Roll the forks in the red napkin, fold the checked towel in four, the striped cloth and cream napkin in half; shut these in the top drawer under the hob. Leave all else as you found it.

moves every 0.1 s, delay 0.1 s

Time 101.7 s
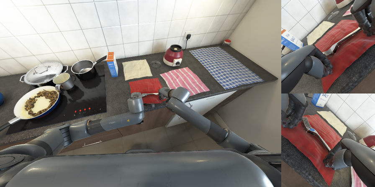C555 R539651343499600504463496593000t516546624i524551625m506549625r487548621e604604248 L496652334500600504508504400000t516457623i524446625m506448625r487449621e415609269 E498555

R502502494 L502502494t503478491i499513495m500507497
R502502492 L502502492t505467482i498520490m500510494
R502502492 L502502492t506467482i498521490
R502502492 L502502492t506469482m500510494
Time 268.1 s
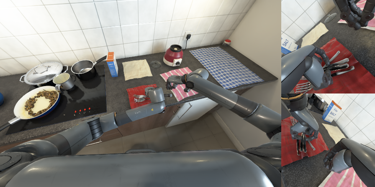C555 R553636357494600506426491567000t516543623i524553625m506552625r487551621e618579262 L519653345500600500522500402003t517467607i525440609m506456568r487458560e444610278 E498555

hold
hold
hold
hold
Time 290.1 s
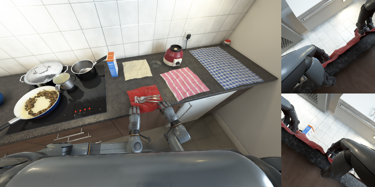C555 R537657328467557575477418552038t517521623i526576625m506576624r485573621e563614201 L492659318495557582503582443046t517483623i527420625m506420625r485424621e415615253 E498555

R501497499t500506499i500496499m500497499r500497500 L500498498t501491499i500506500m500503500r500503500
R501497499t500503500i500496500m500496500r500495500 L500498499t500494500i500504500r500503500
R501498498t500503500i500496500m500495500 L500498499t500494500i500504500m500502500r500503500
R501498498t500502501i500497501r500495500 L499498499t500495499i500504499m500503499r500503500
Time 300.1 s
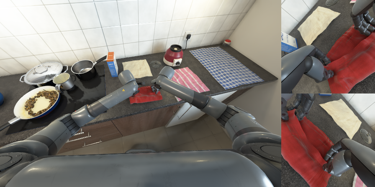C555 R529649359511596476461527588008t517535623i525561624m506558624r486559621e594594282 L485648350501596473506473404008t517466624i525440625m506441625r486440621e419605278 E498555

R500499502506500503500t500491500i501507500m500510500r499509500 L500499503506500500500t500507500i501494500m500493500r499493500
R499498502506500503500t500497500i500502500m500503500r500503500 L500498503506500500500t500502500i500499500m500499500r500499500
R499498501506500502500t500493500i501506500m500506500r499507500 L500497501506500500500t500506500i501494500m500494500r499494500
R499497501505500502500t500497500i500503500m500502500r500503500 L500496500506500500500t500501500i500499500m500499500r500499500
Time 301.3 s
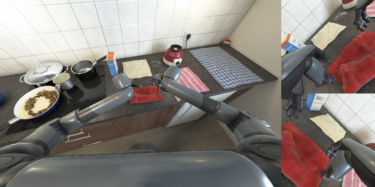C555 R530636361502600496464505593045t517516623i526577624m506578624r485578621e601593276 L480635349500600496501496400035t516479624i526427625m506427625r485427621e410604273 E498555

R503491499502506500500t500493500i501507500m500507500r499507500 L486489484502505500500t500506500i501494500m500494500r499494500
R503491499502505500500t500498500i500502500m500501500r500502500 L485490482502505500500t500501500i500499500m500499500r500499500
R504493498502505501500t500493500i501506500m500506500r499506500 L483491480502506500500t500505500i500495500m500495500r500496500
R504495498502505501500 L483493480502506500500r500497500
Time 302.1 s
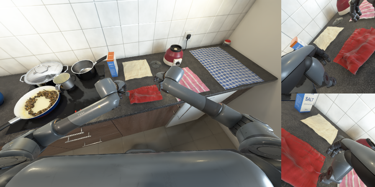C555 R532631361500600501476499597064t517506623i527587624m506587624r484587621e602594273 L470629338501600500489501401050t516486624i527420625m506420625r484420621e396600260 E498555

R493500498499507500500t500498500i500502500m500502500r500502500 L484496501500502501500e488489494
R486499496498513500500 L468492500500503500500e477481485
R483499495498515499500t500494500i501506500m500506500r499506500 L463490500500503500500
R484500495498515499500t500498500i500502500m500502500r500502500 L465491500500503500500
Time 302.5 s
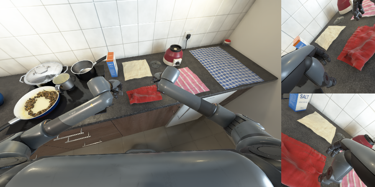C555 R528632359500600499488501599068t517505623i527589624m506589624r484589621e598597274 L461627338500600500486500401050t516486624i527420625m506419625r484420621e390596257 E498555

R486501497499514500500t500494500i501506500m500506500r499506500 L469492501500504500500
R487501497499514500500t500498500i500502500m500502500r500502500 L473492502500504500500
R487501497498515500500t500493500i501507500m500507500r499507500 L476493502500503500500
R485501497498515500500t500498500i500502500m500502500r500502499 L478494502500503500500
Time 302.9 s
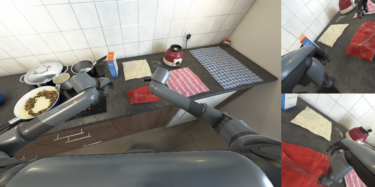C555 R522632358499600497511503599079t516499624i528594625m506594625r483594622e590601278 L448623339500600500480500402050t516486624i527420625m506419625r484420621e382588249 E498555

R484502497499515500500t500493500i501506500m500507500r499507499 L480495502500503500500
R485503497499515500500t501498500i500502500m500503500r500502500 L481496503500503500500
R485506497499516500500t501495499i500505500m500506500r499506500e477504508 L483496504500503500500
R485507497499516500500t500498500i500502500m500503500r500502500 L485496504500503500500
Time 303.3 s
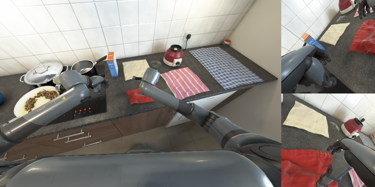C555 R516633357498600495534506594090t517493624i528600625m506600625r483600621e580605281 L440621340500600500476500403050t516486624i527420625m506419625r484420621e379582245 E498555

R486509498499516500500t500495499i500504499m500504500r500504500 L487497503500502500500
R487510498499516500500t500499500i500501500m500501500r500501500 L488497503500502500500
R490511498499516500500t500497499i500504499m500504500r500504500 L491498503500503500500
R494512498499515501500 L494499502500503501500
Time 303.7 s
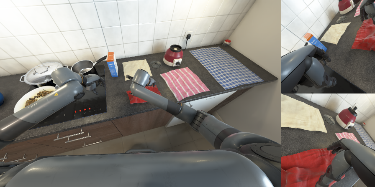C555 R510638356496600494556507583096t517490623i529604624m506604625r482604621e569607283 L434620342500600500472500404050t516486624i527420625m506419625r484420621e377578243 E498555

R497513499499509501500 L498499500
R500514500
R501515500
R500515500
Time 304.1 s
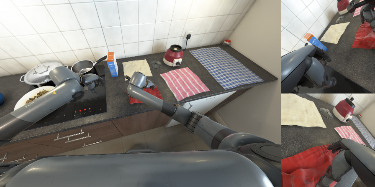C555 R508644355495600493565509576096t517488622i529606623m506607625r482607621e564609282 L433620342500600500470500405050t516486624i527420625m506419625r484420621e376576243 E498555

R499510500 L500500500
hold
hold
hold
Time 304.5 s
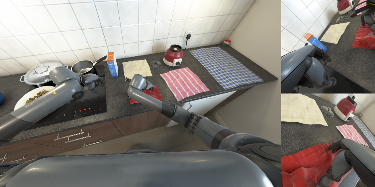C555 R508647355495600493565509576096t517488622i529606623m506607625r482607621e564609282 L433620342500600500470500405050t516486624i527420625m506419625r484420621e376576243 E498555

hold
hold
hold
L501500499
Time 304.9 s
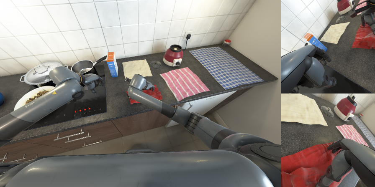C555 R508647355495600493565509576096t517488622i529606623m506607625r482607621e564609282 L433620342500600500470500405050t516486624i527420625m506419625r484420621e376576243 E498555

hold
hold
hold
R500502500
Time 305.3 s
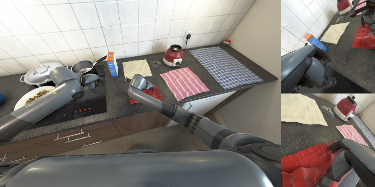C555 R508647355495600493565509576096t517488622i529606623m506607625r482607621e564609282 L433620342500600500470500405050t516486624i527420625m506419625r484420621e376576243 E498555

R500504500
R500505500
R500504500
R500504499
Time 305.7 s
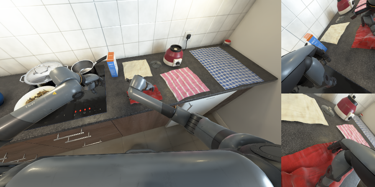C555 R508649355495600493565509576096t517488622i529606623m506607625r482607621e564609281 L433620342500600500470500405050t516486624i527420625m506419625r484420621e376576243 E498555

R500504499
hold
R501501500
hold
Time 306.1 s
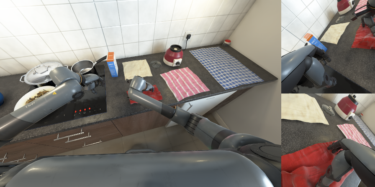C555 R508650355495600493565509576096t517488622i529606623m506607625r482607621e564610281 L433620342500600500470500405050t516486624i527420625m506419625r484420621e376576243 E498555

hold
R500501500501500499500
R500502500502500499500
R499502500502500499500
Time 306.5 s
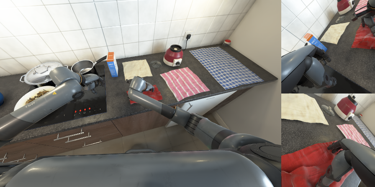C555 R508650355496600494565507576096t517488622i529606623m506607625r482607621e564610281 L433620342500600500470500405050t516486624i527420625m506419625r484420621e376576243 E498555

R499502499501500499500
hold
R500501500500500500500m500499500
hold
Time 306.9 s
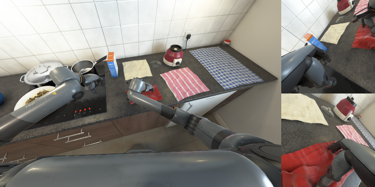C555 R508650355497600496565505576096t517487622i529606623m506608625r482607621e563610281 L433620342500600500470500405050t516486624i527420625m506419625r484420621e376576243 E498555

hold
Rt501500500
R500502500501500499500
hold
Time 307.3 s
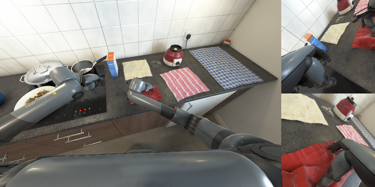C555 R508651355497600496565505576096t517487622i529606623m506607624r482607621e563610281 L433620342500600500470500405050t516486624i527420625m506419625r484420621e376576243 E498555

R500502500
hold
R500502500501500499500
Rt501502501
